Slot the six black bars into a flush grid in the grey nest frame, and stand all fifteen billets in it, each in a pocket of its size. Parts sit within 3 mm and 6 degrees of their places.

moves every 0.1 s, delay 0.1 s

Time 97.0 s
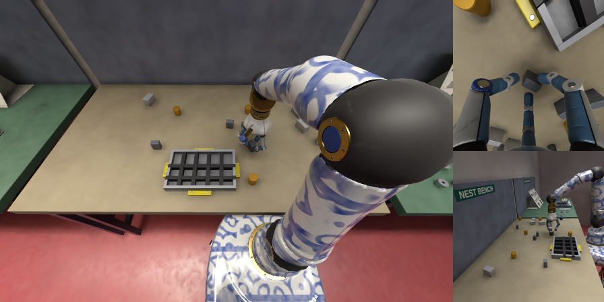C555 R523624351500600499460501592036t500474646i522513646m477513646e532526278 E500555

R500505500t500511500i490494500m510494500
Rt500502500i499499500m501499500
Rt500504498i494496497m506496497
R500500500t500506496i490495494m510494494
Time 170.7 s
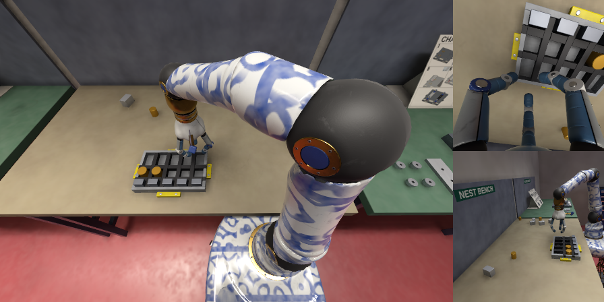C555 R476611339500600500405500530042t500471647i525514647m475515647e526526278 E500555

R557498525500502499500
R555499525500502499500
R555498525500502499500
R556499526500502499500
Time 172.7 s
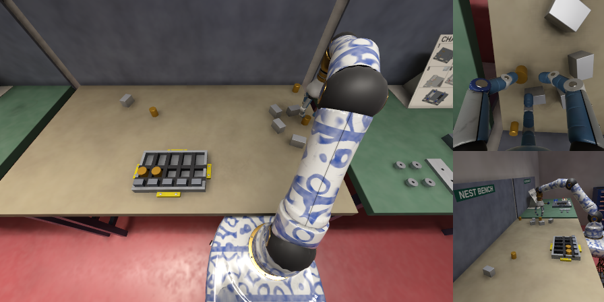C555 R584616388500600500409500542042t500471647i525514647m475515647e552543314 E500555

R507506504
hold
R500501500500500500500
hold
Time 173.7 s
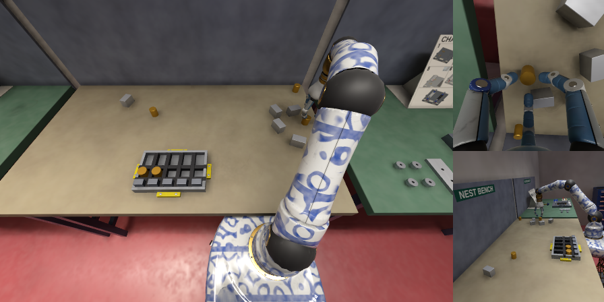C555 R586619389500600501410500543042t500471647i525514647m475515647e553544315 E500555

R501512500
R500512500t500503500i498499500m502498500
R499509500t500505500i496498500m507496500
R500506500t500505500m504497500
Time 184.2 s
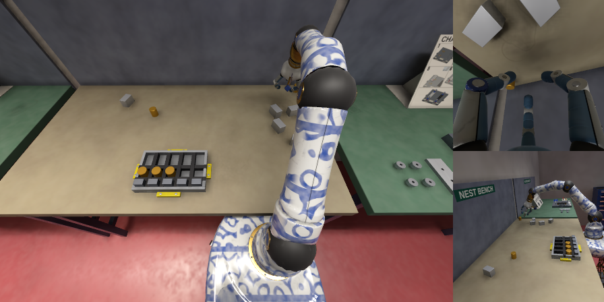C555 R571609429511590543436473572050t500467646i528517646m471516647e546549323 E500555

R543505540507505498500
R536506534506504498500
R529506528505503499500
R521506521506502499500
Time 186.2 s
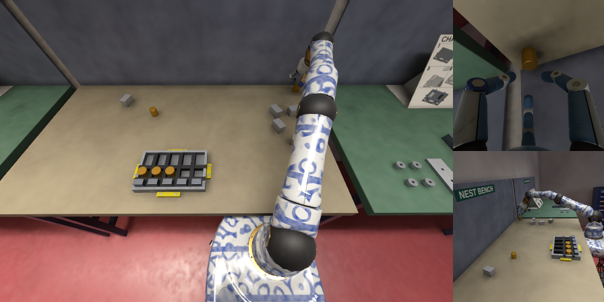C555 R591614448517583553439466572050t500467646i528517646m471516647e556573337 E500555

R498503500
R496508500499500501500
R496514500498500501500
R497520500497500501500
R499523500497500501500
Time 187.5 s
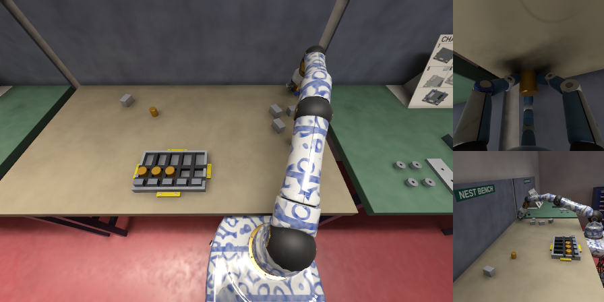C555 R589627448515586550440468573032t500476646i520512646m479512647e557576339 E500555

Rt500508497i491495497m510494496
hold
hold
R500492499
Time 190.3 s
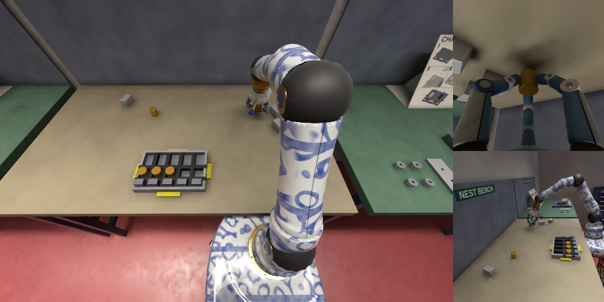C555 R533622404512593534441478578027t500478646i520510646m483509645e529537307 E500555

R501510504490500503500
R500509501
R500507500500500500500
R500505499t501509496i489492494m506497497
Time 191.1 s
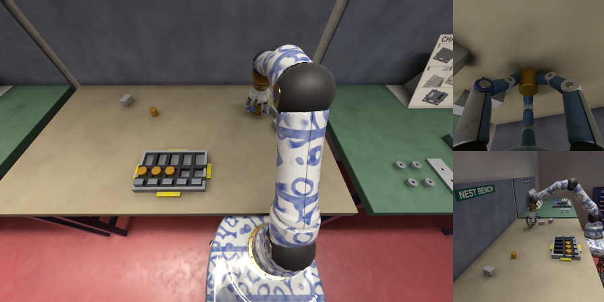C555 R533627405509597523442486580031t500475646i521511646m481510645e529540313 E500555

hold
Rt500499500
Rm499501500
Rt500499500i501501500m497502501
Rt500498500m497502501
Rm497502501
R500497500t500499501i501501501
R500493500t500497501i503503501m496503501
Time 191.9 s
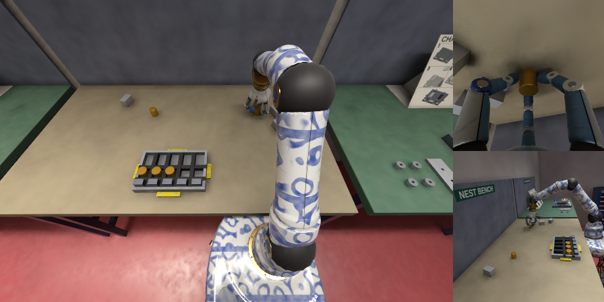C555 R533627405509597523442486580037t500473646i523513646m478513646e529540313 E500555

R500491500
R500492500t500497500
R501495500
Ri501500500
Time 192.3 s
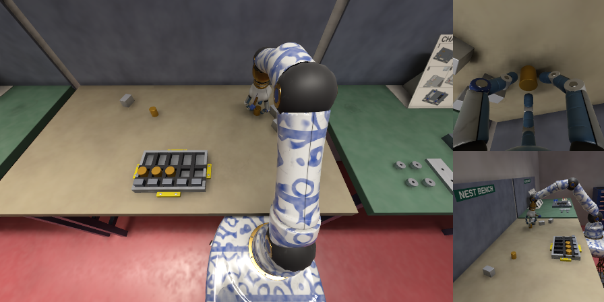C555 R533624405509597523442486580044t500470647i526515647m474515647e530540312 E500555

hold
hold
R499495500499499500500t500502499i497498499m503498499
R500490500498499501500t500506498i492496497m508495497
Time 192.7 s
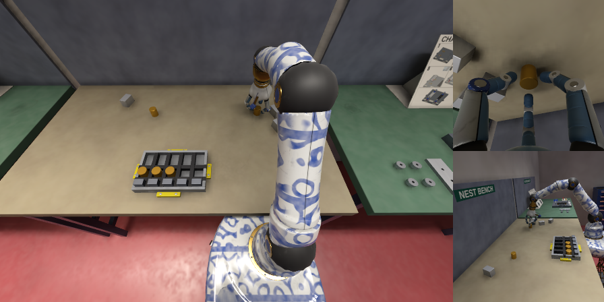C555 R533623405509597523442486580044t500470646i526515647m474515647e530540312 E500555

R500487501493498502500t500502499i497498499m503498499
R501488501489496504500t500500501i501501501m499501501
R501491501488496504500
R500495500489496504500m497502501
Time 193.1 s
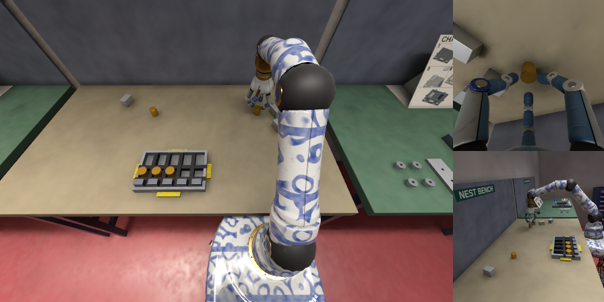C555 R533618405503599511438494579040t500471646i524514646m476514646e532544317 E500555

R500498500491497503500
R500499500494498502500i501500500
R500499500496499501500
R500500500
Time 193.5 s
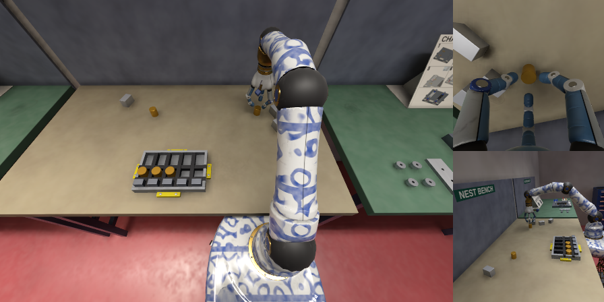C555 R533617404500600501436499577042t500471647i525514647m475515647e533548323 E500555

hold
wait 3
R500501500500499500500
R500504500
R500508500
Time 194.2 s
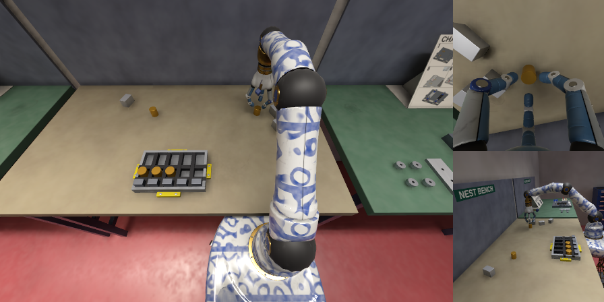C555 R533618404500600500436500576042t500471647i525514647m475515647e533549323 E500555

R500510500
R499512499
R500512499t500503500i497499500m502498500
R500508500t500505500i495497500m504497500
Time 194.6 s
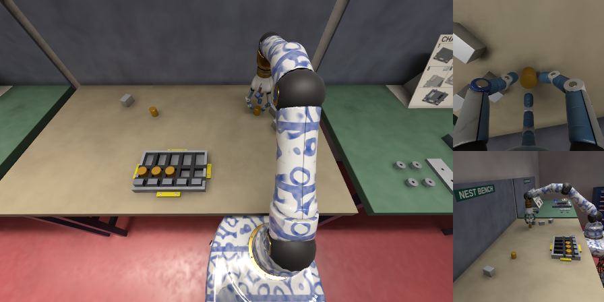C555 R533622404500600500435500576042t500471647i525514647m475515647e533549323 E500555

R500505500t500505500
R500503500t500505500i495497500m504498500
Rt500505500i495497500m505498500
Rt500504500m505498500
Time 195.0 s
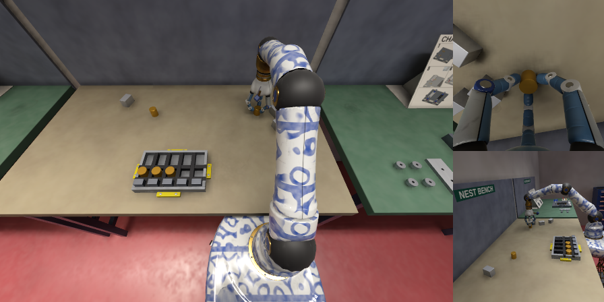C555 R533625404500600500435500576031t500477647i520511647m479512647e533549324 E500555

Rt500503498i496498498m504498498
Rt500508496i490494494m510494495
Rt500512494i484491491m515491491
Rt500513494i484491491m516491491
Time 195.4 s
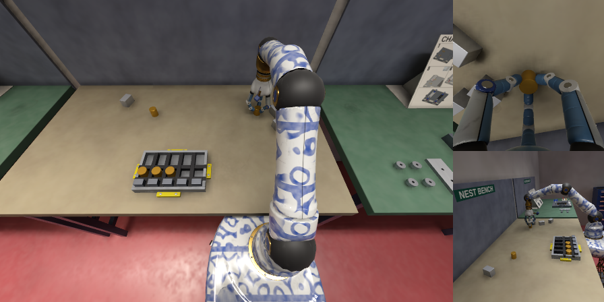C555 R533625404500600500435500576027t500479646i518510646m481511646e533549324 E500555

Rm515491492
Rt500512495
hold
hold
R500498500
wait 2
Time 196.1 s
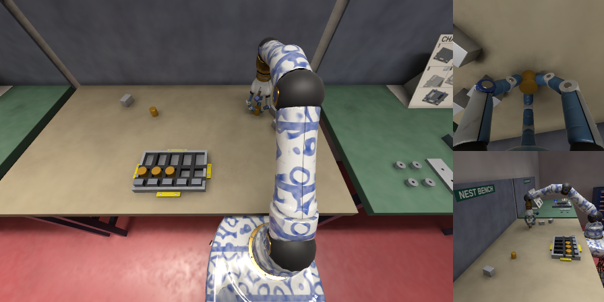C555 R533625404500600500435500576026t500479646i518510646m481511646e533549324 E500555

hold
R500491499
R499482498
R492473491500499500500
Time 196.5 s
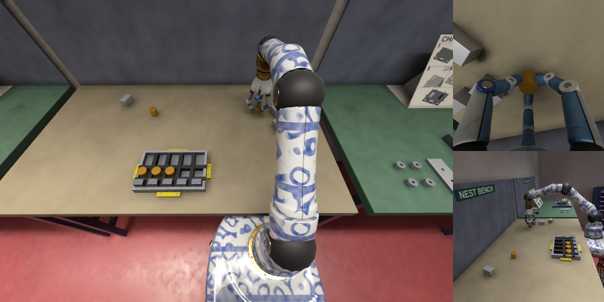C555 R533621404500600500435500576026t500479646i518510646m481511646e533549323 E500555

R483469481499498500500
R472474468499497500500
R464483459500495500500
R459489453500494500500
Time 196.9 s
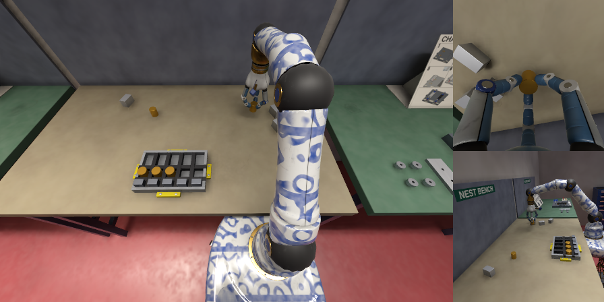C555 R522612392500600500432500573026t500479646i518510646m481511646e530539311 E500555

R458492452499494500500
R457495452499494500500
R458496453499494500500
R459497452499494500500
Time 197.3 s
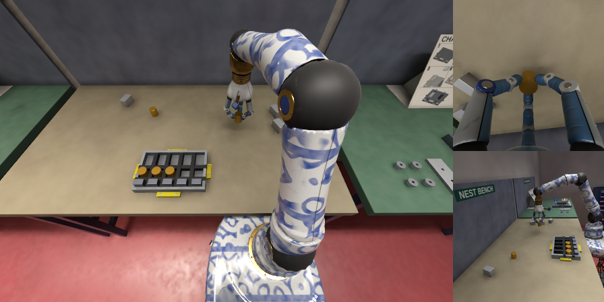C555 R504609372500600501426500567026t500479646i518510646m481511646e527531295 E500555

R458498452499494500500
R457499452499494500500
R458500453499494501500
R458501452499494501500
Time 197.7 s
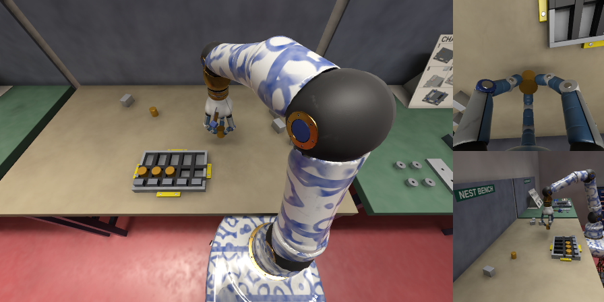C555 R487609352500600500420500560026t500479646i518510646m481511646e526527283 E500555

R458501452499494500500
R458503453499494500500
R459505455499494501500
R466506461499495501500
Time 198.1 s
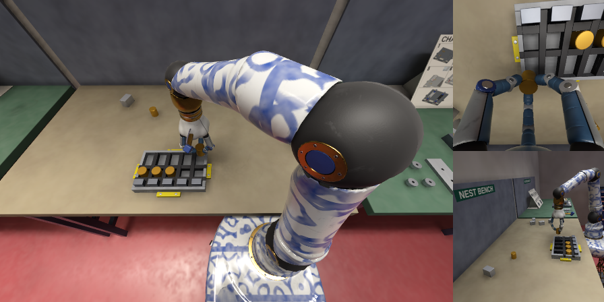C555 R469611332500600500415500553026t500479646i518510646m481511646e525526277 E500555

R473507469499496500500
R481508479
R486508486500499501500
R493506492
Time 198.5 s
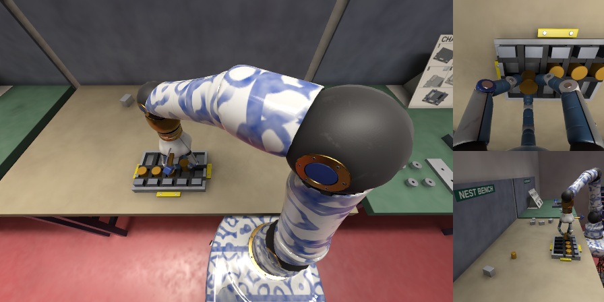C555 R460615322501600500413501550026t500479646i518510646m481510646e523527277 E500555

R497504496
hold
R500500500
hold
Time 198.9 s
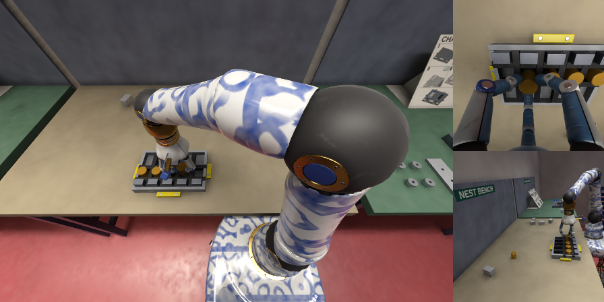C555 R459616321500600500413500550026t500479646i518510646m481510646e522527277 E500555

hold
Rm516492493
hold
hold
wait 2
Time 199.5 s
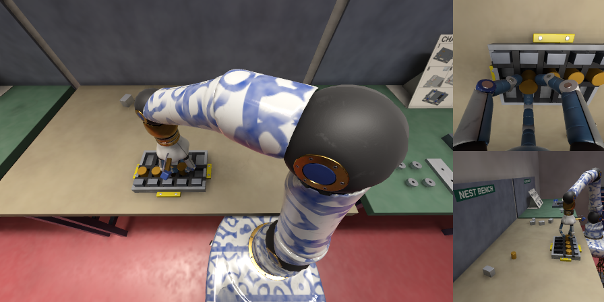C555 R459616321500600500413500550026t500479646i518510646m481511646e522527277 E500555

R500500500
hold
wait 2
R501500500
R501502500
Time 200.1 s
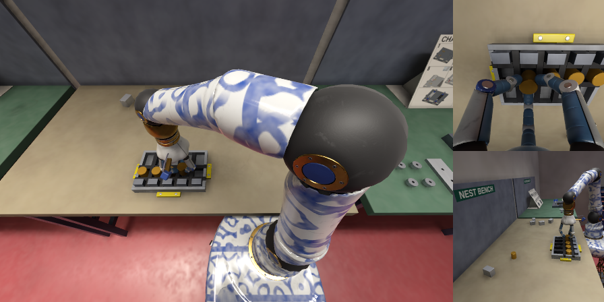C555 R459616321500600500413500550026t500479646i518510646m481511646e522527277 E500555

R501503500
R501503500
R500503500
R500503500
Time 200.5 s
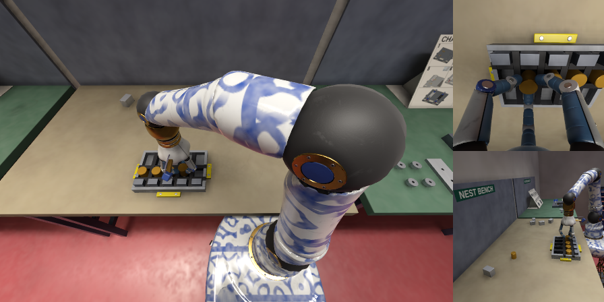C555 R459618321500600500413500550026t500479646i518510646m481511646e522527277 E500555

R500503499
Ri485491493m516492492
R500500500
hold
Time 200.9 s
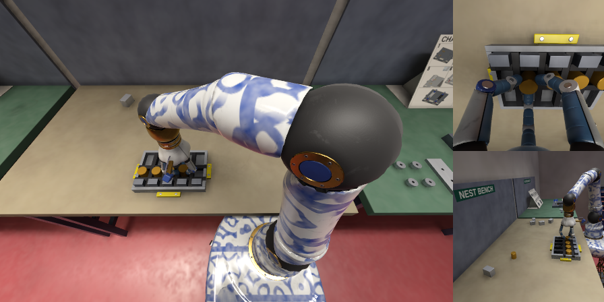C555 R459619321500600500413500550026t500479646i518510646m481511646e522527278 E500555

hold
hold
R501502500
R501505500
R500507500
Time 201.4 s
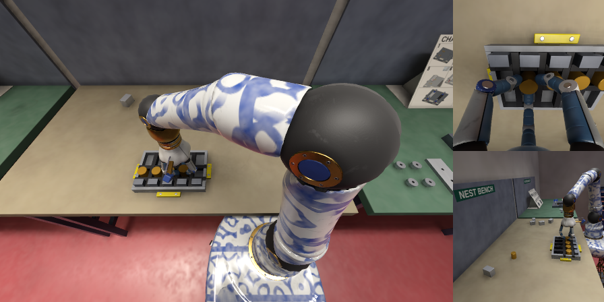C555 R460621321500600500413500550026t500479646i518510646m481511646e521527278 E500555

R500507500t500509497i488493495m512493494
R500505500t500503499i496498498m504498498
R500502500t500499500i501500500m499500500
Ri501501500m499501500
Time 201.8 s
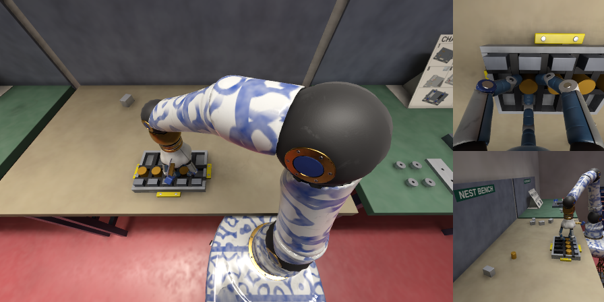C555 R459623321500600500413500550028t500478646i519511647m480512646e521527279 E500555

hold
R500497499
R500494499t500498500i502501500m499501500
R500491500t500497500m498501500
R500491500
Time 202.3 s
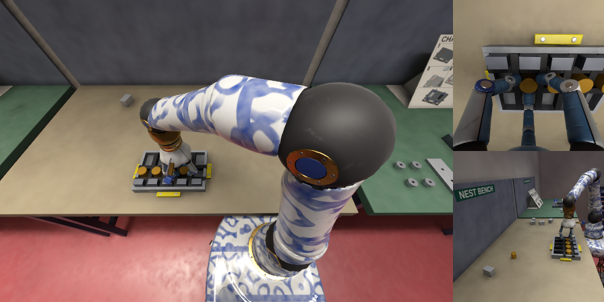C555 R459621321500600500413500550033t500476646i521512647m478513647e521527278 E500555

Ri502501500
Rt500499500
hold
Rt500499500
R501499501t500497500i502501500m498501500
R504494503t500494500i505503500m495503500
